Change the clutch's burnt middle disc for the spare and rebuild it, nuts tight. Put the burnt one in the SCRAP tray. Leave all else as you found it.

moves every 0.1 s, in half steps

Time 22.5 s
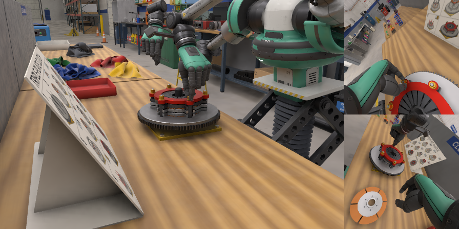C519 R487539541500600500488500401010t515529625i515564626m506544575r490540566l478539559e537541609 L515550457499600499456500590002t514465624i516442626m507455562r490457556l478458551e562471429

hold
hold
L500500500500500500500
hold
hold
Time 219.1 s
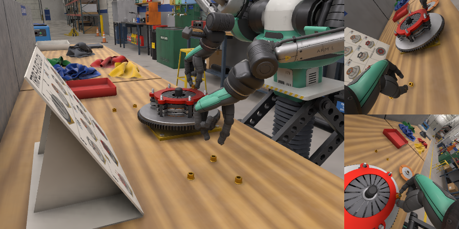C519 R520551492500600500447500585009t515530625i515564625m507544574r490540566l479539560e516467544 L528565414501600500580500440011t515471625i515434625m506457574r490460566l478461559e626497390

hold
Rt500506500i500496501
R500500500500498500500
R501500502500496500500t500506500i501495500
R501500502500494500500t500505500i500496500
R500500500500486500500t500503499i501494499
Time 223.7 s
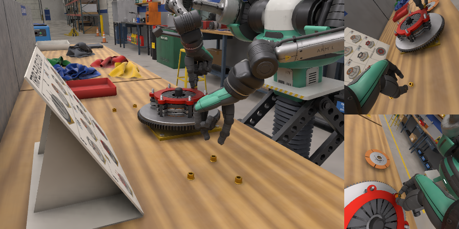C519 R520550492500600500540500592004t516534625i516560626m507545562r490543556l478542551e508485547 L528565414500600500580500440011t515471625i515434625m506457574r490460566l478461559e626496390

R498500501500590500500t500498500i499502500e490506540
R498498501500604500500t501497500i500504500
R498498501502608499500t501497499e490504569
R498498501502608499500m500500502r500499501l500499501
R498498501500608500500t499499500r500499502l500500503e500494587
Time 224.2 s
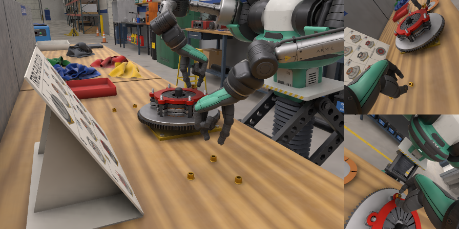C519 R520551492499600501597500525010t517530624i516564626m507545563r490543556l478542551e506486562 L528565414501600500580500440011t515471625i515434625m506457574r490460566l478461559e626497390

R500498500500608500500m500499507r500499505l501498505
R501498502500608500500m500497506r500499504l500499503e514486595
R499498503497606499500t499500500m499499507r500499507l501498505
R498498501497606499500m499501504e529474587
R500498500500604500500m499501504r500499505l501499503
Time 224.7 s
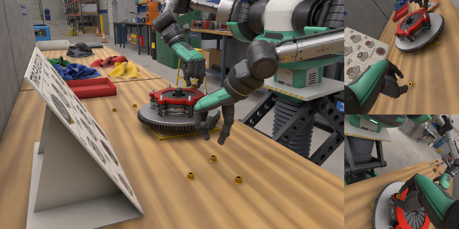C519 R520551492500600501574501433010t515530624i516565626m506543571r490540564l479539558e510482586 L528565414501600500580500440011t515471625i515434625m506457574r490460566l478461559e626497390

R502498499500600500500r500500502l500500502
R503498501498590501500e537436530
R502498499498580501500m500500501
R504496498498568501500e547390469
R504498498500552500500
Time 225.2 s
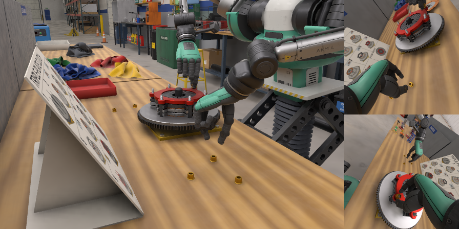C519 R520551492500600500505500400010t515530624i516565626m506544574r490540566l478539560e520463590 L528565414501600500580500440011t515471625i515434625m506457574r490460566l478461559e626497390

R501498502500542500500e543420453
R502500504500540500500e527458474
R502500504502542499500e500500500
R501502502502558499500e469546519
R499500498500578500500e451572515
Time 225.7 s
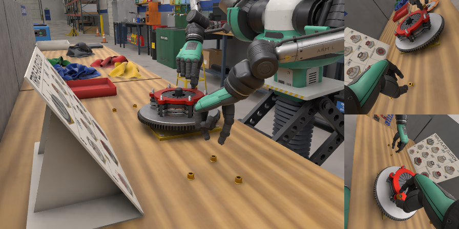C519 R520551492501600501463501407010t515530624i516565626m506544574r490540566l478539560e523456586 L528565414500600500580500440011t515471625i515434625m506457574r490460566l478461559e626496390

R497498499501592502500e455556481
R497498499501598502500
R501498497501602502500
R504498498503604501500e493482388
R503500501502606499500
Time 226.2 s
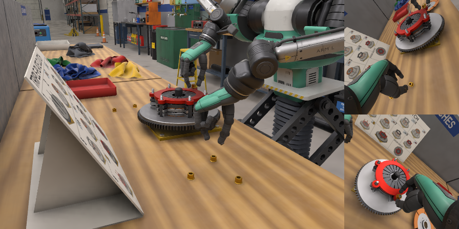C519 R520550492500600499405500470010t515530624i516565626m506544574r490540566l478539560e515461570 L528565414500600500580500440011t515471625i515434625m506457574r490460566l478461559e626497390

R503502501502606499500e505498392
R503502501504608498500
R502500499504608498500e506514416
R503500501504608498500
R504500503504606498500e509512442
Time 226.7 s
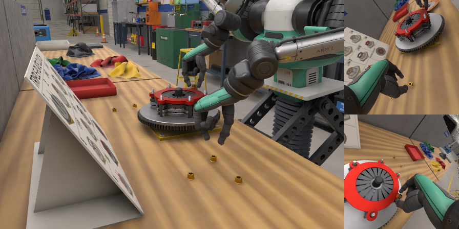C519 R520550492499600499422500563010t515530624i516565626m506544574r490540566l478539560e516464548 L528565414501600500580500440011t515471625i515434625m506457574r490460566l478461559e626497390

R504500503504572498500
R503500501502530499500
hold
hold
Rt500501500i500497499
